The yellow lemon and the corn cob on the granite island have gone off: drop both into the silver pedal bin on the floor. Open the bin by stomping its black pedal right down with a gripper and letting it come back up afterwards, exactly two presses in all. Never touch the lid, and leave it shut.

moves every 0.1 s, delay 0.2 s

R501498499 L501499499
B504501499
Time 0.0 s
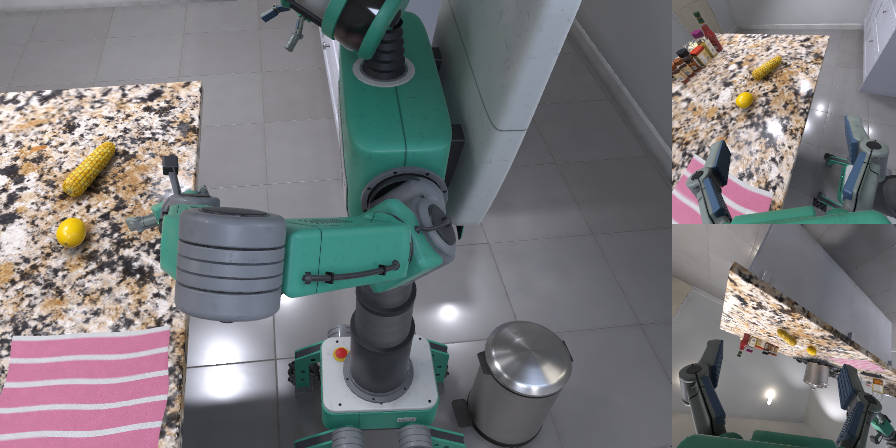C547 R463708607428560466550512414116e484601589 L427696442458558570584496554116e477613343

B515504497
B531508495
L497500497 B544512492
B554514490
B558515489
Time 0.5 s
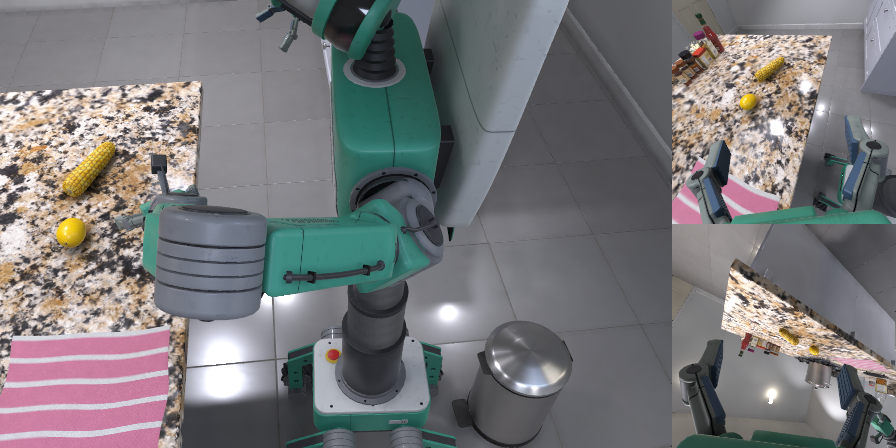C547 R452708605427560467549511413116e475600586 L413696440459558570585496553116e465613340

B557515490
B551513491
B540509493
B526506495
hold
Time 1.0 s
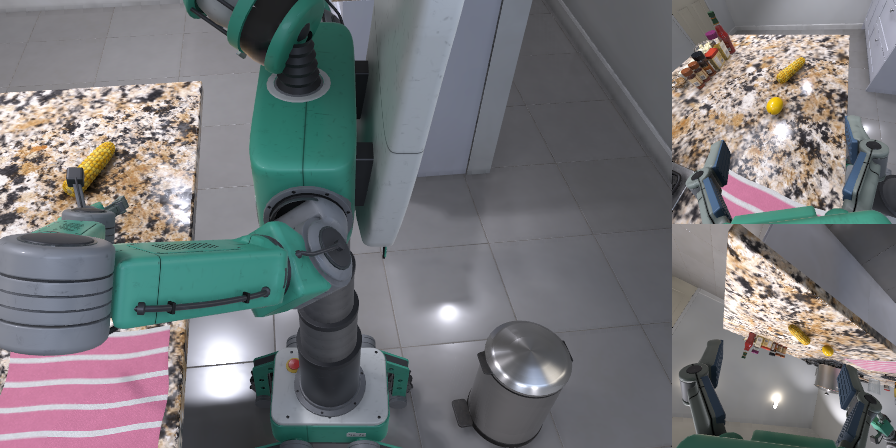C547 R430708599427561470546512412116e453601580 L386697435462558572587496550116e434613335

hold
hold
hold
hold
hold
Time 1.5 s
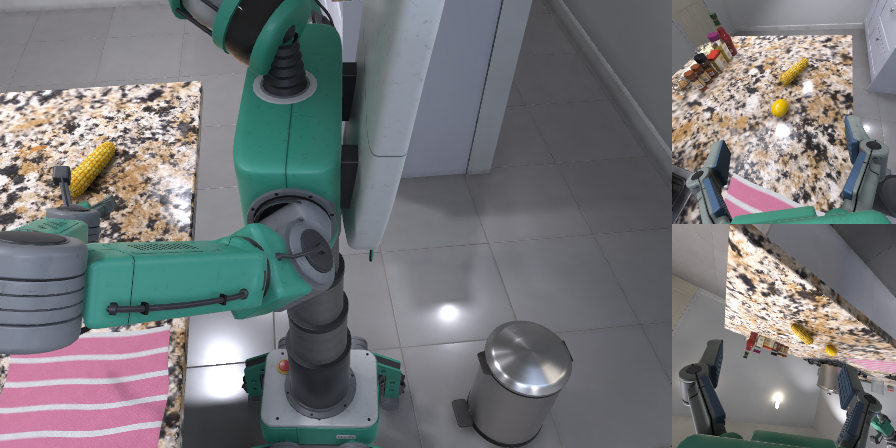C547 R431708600426560470546512412116e451601580 L386696437461558572587496550116e431613335

hold
hold
hold
hold
R500499499
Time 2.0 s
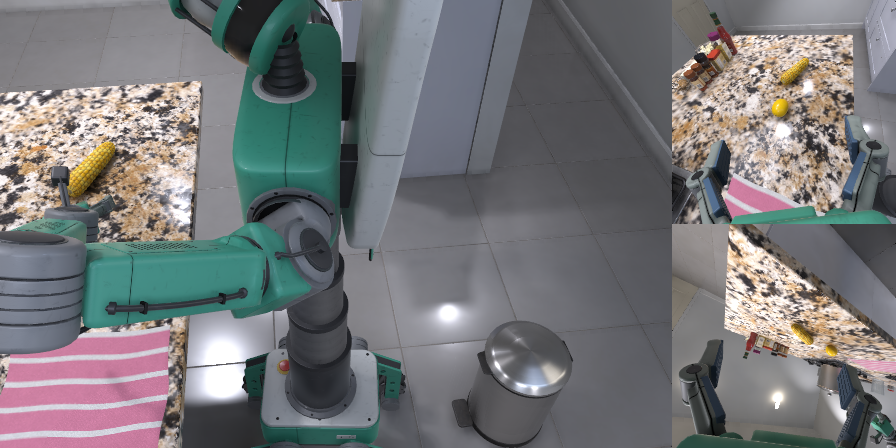C547 R430708599426560470546512412116e451601580 L386696436462558572587496550116e431613334

R500504497498501499500 L499500500500501500500
R500511494495501497500 L498501502500502500500
R499521491490503495500 L494503504500503500500
R498530489487504493497 L491504506500504500500
R498535489485505492500 L490505507500505501500
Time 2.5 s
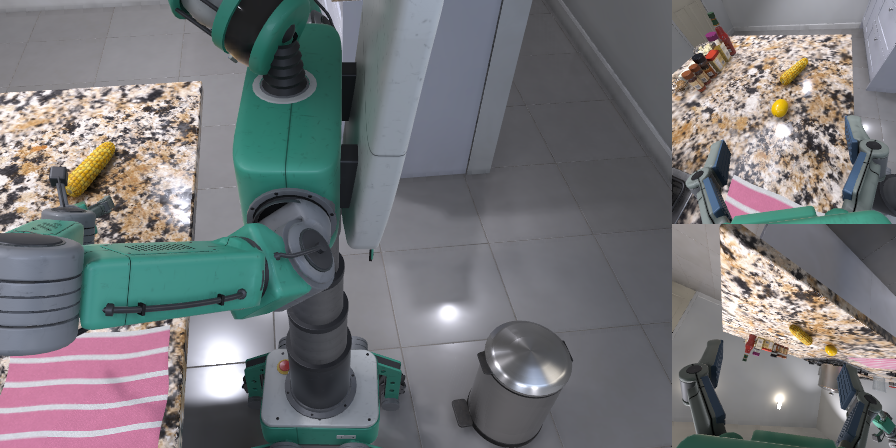C547 R429715597428561466543500410116e449604583 L384697437464558573588496547116e429614335

R499536489485506491487e489529521 L490506507500506501500
R501536490485507490500e490530519 L490506506500506500500
R502535491485508489489e492530518 L490506504500505500500
R503533492485509489500e495529517 L492506504500504500500
R504532493486509489491e496529517 L493505504500504501500
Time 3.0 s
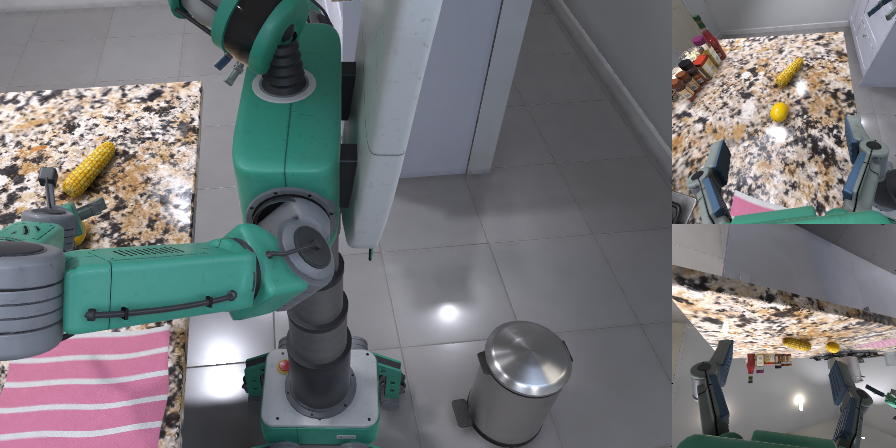C547 R429734592435562457530469410093e445619594 L378701441471559576592497538116e423620336

R504532494487509489500e498529516 L493506504500504501500
R504531495487510489492e500528515 L492506504500504501500
R505530495487511489500e501528514 L493506504500504500500
R506529496488511489491e502527513 L494505503500504500500
R506528497489511490500e503527512 L495506503500503500500
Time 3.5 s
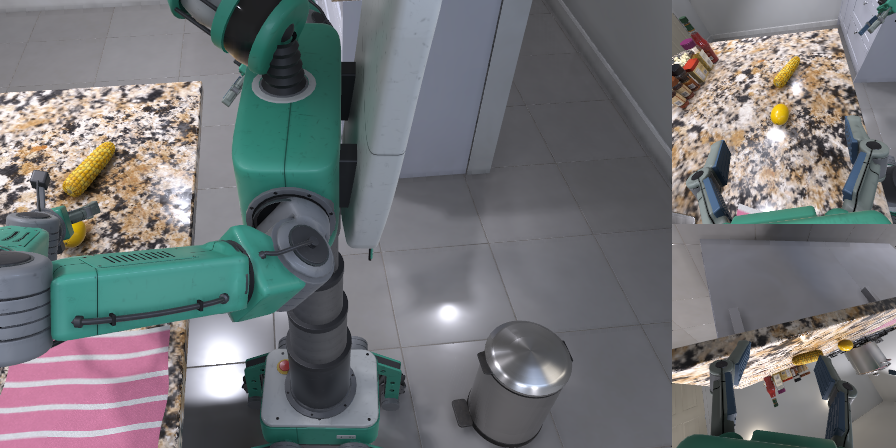C547 R430751590439563453505444418071e445634602 L374705444476559577595497531116e418625338

R506528497489511490492 L495506503500503501500
R506527497488512490500 L495506503500503501500
R507526497489513489492 L495506502501503500500
R507525497489513489500 L496506502501503500500
R507525496489513490492 L496506502500502500500
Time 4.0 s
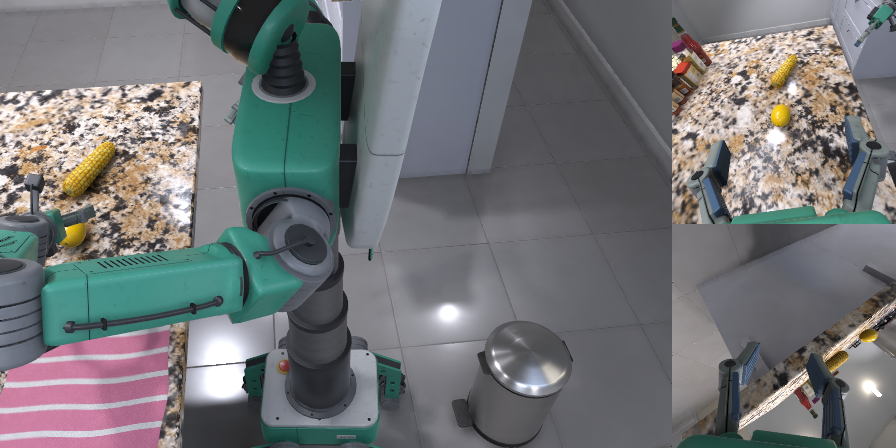C547 R433767589441565452477429433049e448647609 L370709446480558579597498526116e415631339

R507524496489513491500 L496505502500502501500
R507524497490513491493 L496505503500502501500
R507523497490514490500 L496505502500502500500
R507523495490514490492 L497506502500502500500
R506522494490514491500 L497506502500502500500
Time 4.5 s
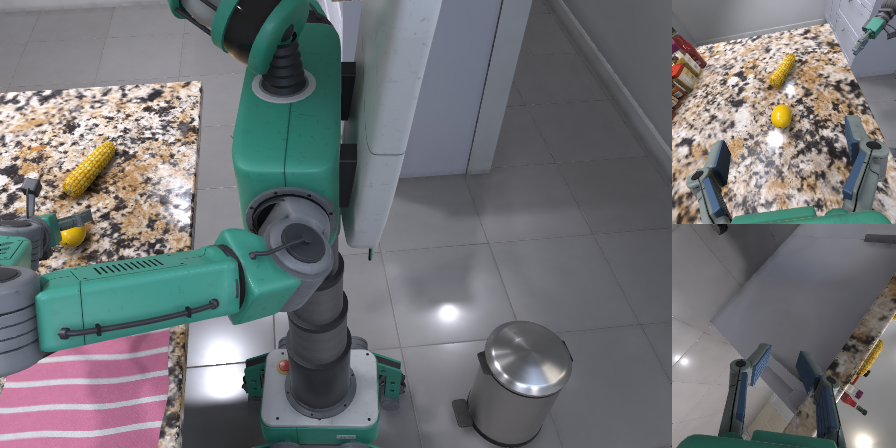C547 R436779587440565453453425454033e455660614 L368712448483558579597498522116e412635341

R506522494490514492493e516523506 L498506502e495505504
R507522494490515492500 L498505502500502501500e494510504
R507522494490515491493 L498505502e494511504
R506521493491515492500 L497505502e495510503
R505520492491515492496 L498505502501501500500e495508505
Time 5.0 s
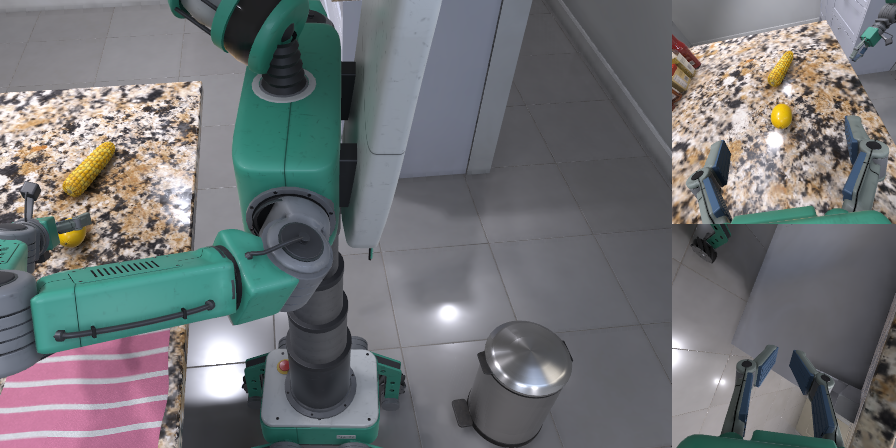C547 R439792585439566457433427483011e465672617 L366716449485558580598499519116e409640342

R506520492491516492500 L498506502e495508505
R505520490490516493495 L498506502500501500500e495508504
R505520489490516493500 L498505502e495507505
R504520489490516494500 L498505502500501500500e495507505
R504520489491516494500 L499506502e495507506
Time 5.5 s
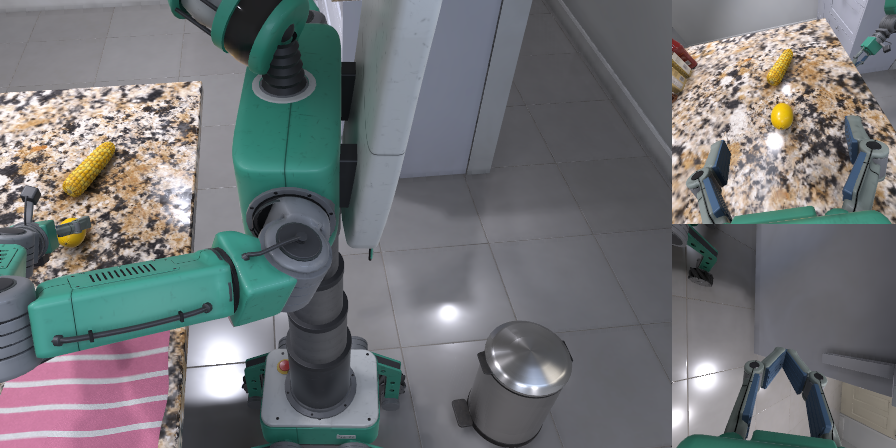C547 R441804580436568463424438519000e461684614 L364719451486558580598499518116e407643343

R504519488491516494500 L499505502500501501500
R504519487491516494500 L499505502
R503519486490516495500 L499504503
R503519485490516495500 L499504503
R503518485491517495500 L499504503
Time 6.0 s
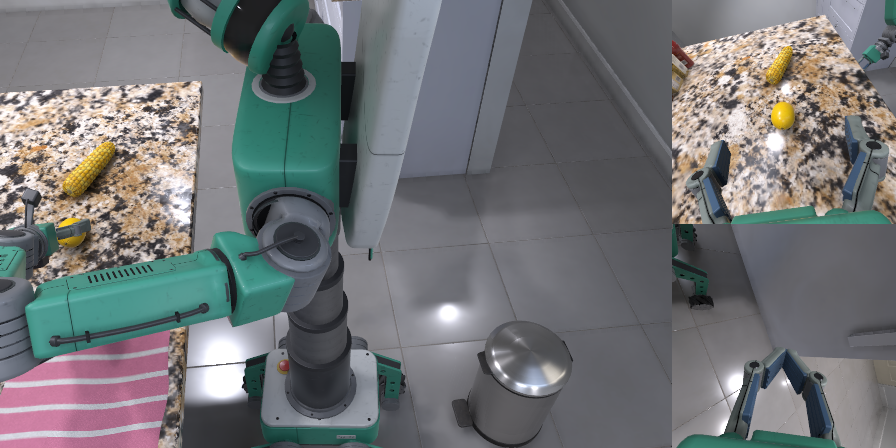C547 R442814574433568470427450548000e456698608 L363723453487558580599499516116e405647345

R503518484491517495500 L499505502
R502518483491517496500 L499505503
R501518482491517496500 L499505503
R501518481491517496500 L499504503
R501518481490517497500 L500505503501500501500
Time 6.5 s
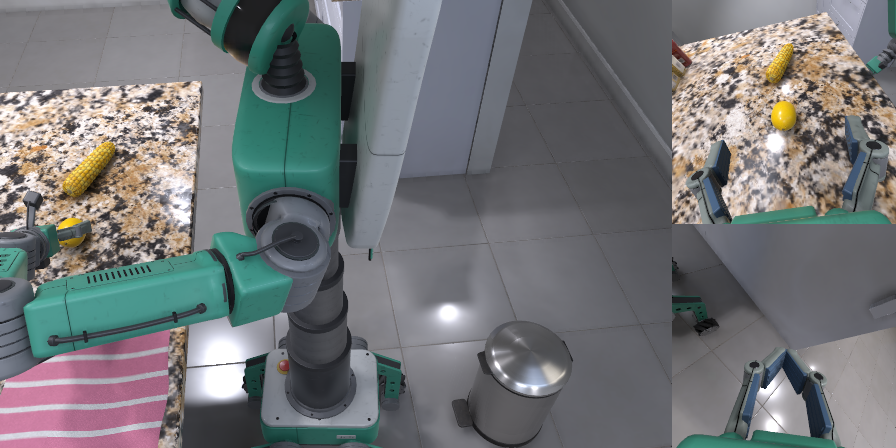C547 R443826565431569479445468577000e455710602 L362726455487558580599499516116e404649348

R501518480490517497500 L500505503
R500518479491517497500 L499505503
R499518478491517498500 L499504503
R500518478491517498500 L500505504
R500517477491517498500 L500504504
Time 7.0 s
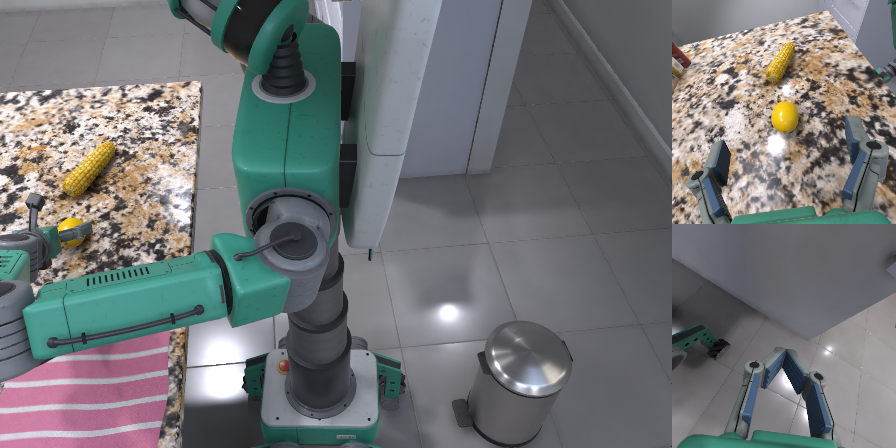C547 R443836555429570489471485594000e456723593 L361729457487558581599500516116e402653349

R499516477492517498500 L500503504
R499515478492515499500 L500503503
R499511483494512499500 L500503502
R500507489496508499500 L500501501500499500500
R500503494
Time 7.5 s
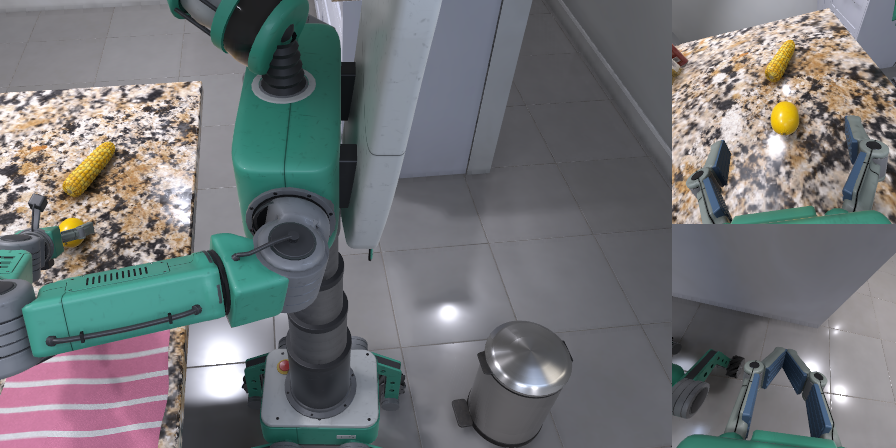C547 R442844545429570497495498600000e458733584 L361732459487558581599500516116e401655351

hold
R501498499500500500500 L501499499
R501498499
hold
hold
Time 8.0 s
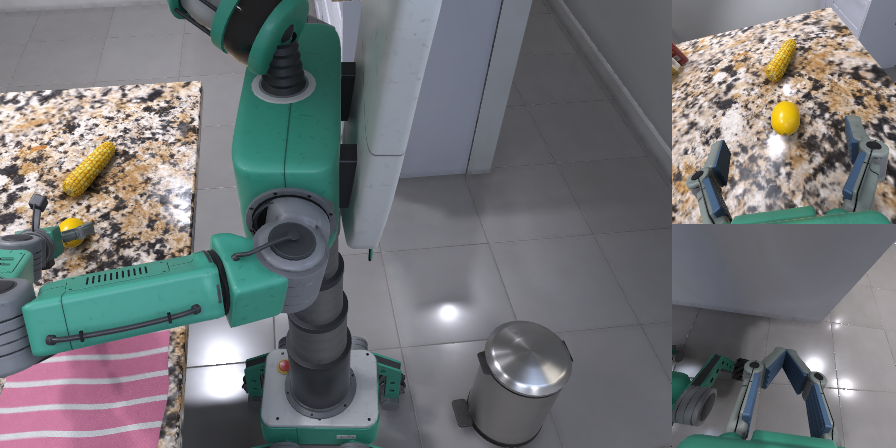C547 R442845544429571498498500600000e459734583 L360732459486558581599500517116e401655352

L502498499
R501497499 L503497498
hold
hold
hold
L499504504
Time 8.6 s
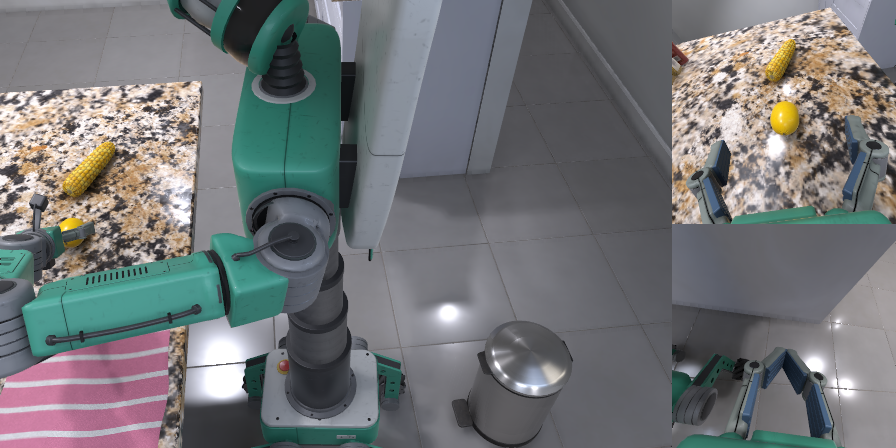C547 R442844544429571498498500600000e459734583 L361732459486558581599500517116e401655351

L497511510
L495521518
L493528524
L495532528
L496530528
L497525525
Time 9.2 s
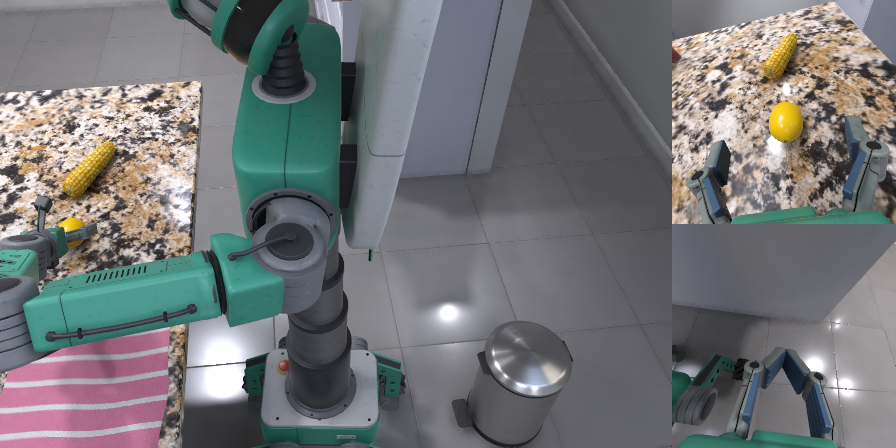C547 R442844544430571498498500600000e459734583 L358743469487558581599500517116e397666362

L497519520
L498511514
L500505508
L500501503
hold
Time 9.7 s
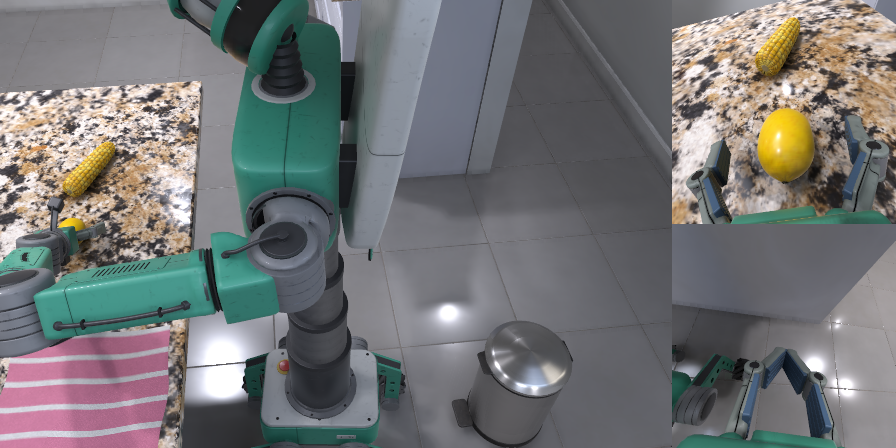C547 R442844544429571498498500600000e459734583 L356753479486558581599500517116e396675372

hold
L502498499500501500460
L502498499500501500460
L501498499501500500460
hold
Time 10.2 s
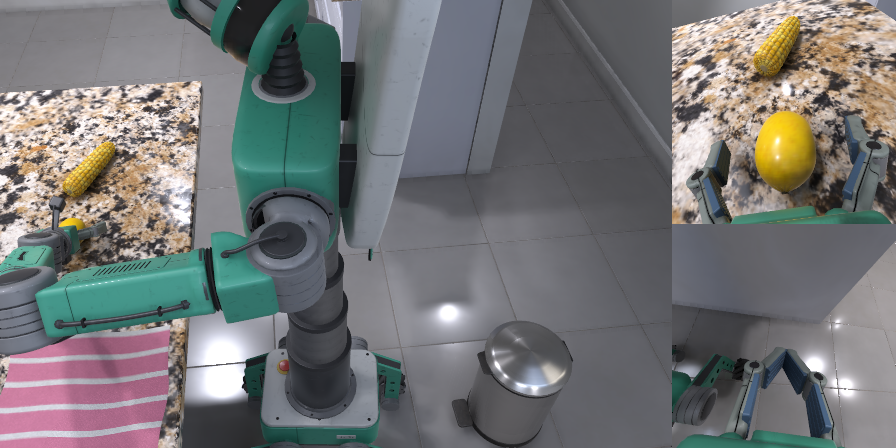C547 R442844544429571498498500600000e459734583 L356753480487558581599500516116e395675372

hold
L501499499500500501460
L501499499500500501473
hold
hold
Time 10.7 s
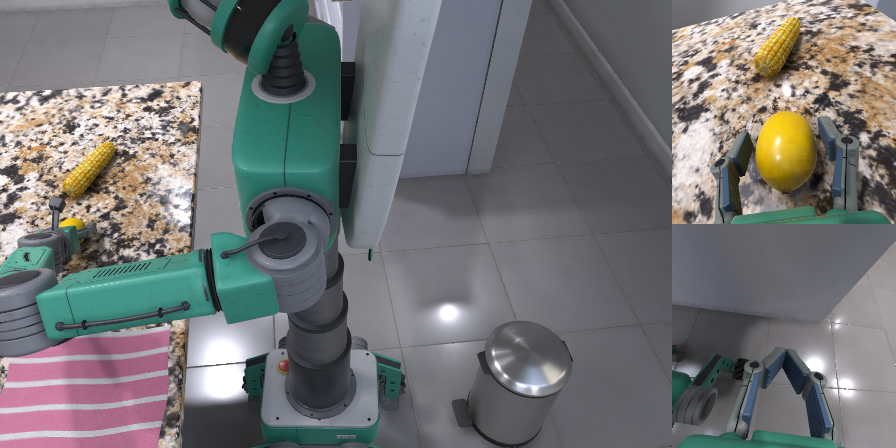C547 R442844544429571498498500600000e459734583 L356753480486557581599500517076e396676372

hold
hold
hold
hold
hold
L501494498
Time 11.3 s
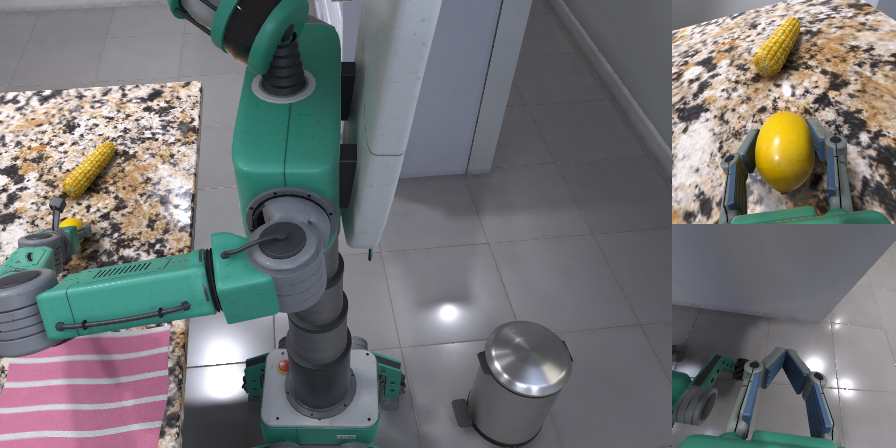C547 R442844544429571498498500600000e459734583 L356753480486557581599500517052e396676372

L502487497
L502477495
L503471492501499500500
L508468487504496501500
L514470481506492501500
L520477473507488502500
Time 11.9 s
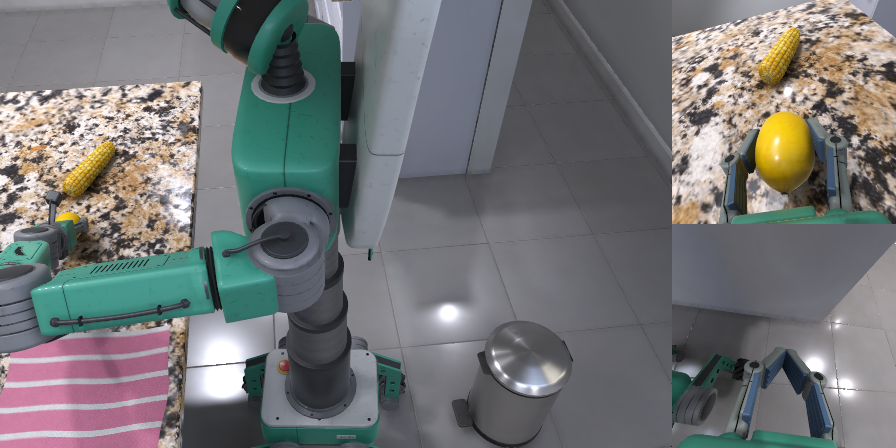C547 R442844544429571498498500600000e459734583 L357743477484555582598500519052e396667366

L525485467506486502500
L528491463504484501500e514501461
Re500499499 L527493464502483500500e512495470
L522492469500482500500
L517492475498482499500
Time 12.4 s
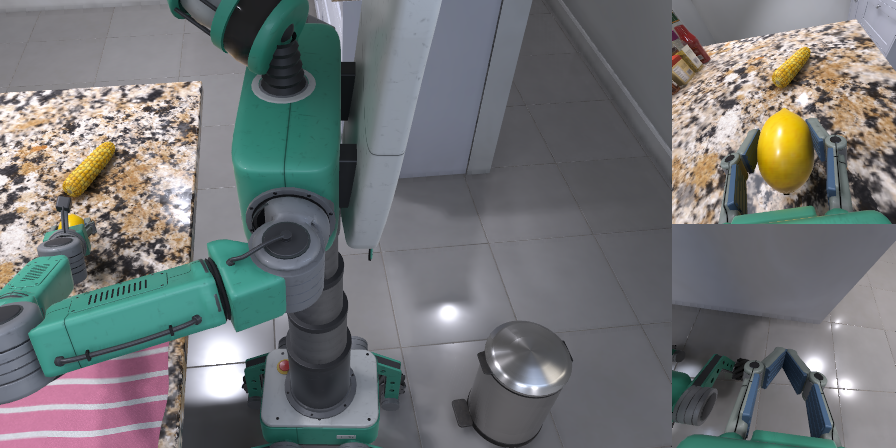C547 R442844544429571498498500600000e459734582 L368736462464548580591500541052e403666346

R500499500 L510487482497482497500
L504484488496482496500
L498481494495484496500
L495481498495486496500
L495483501496489496500
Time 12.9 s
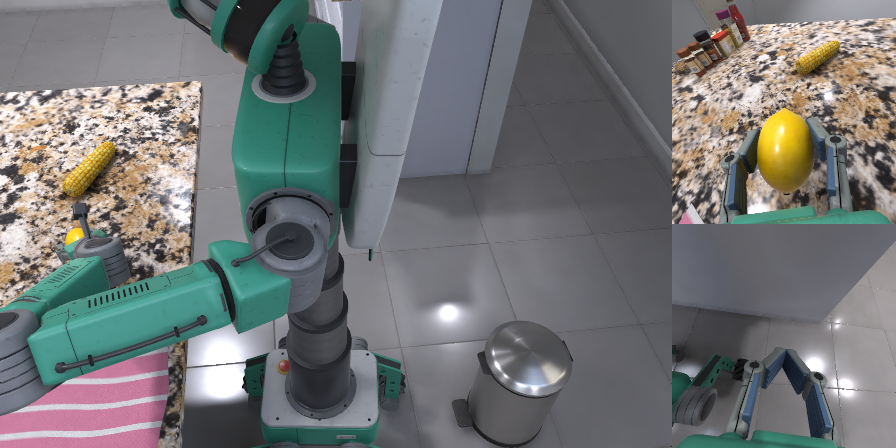C547 R442844544429571498498500600000e459734582 L374730452443553563574499568052e403656346

L497487502498492497500
L498492501499496499500
hold
hold
hold
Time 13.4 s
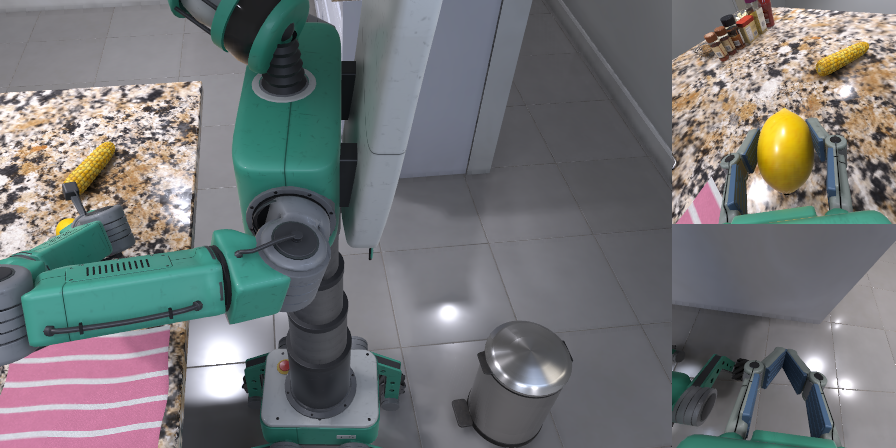C547 R442845544429571498498500600000e459734582 L372724452437559551563500578052e402648352

hold
B500500497
B500500493
B500500487
B501499481
B501499475
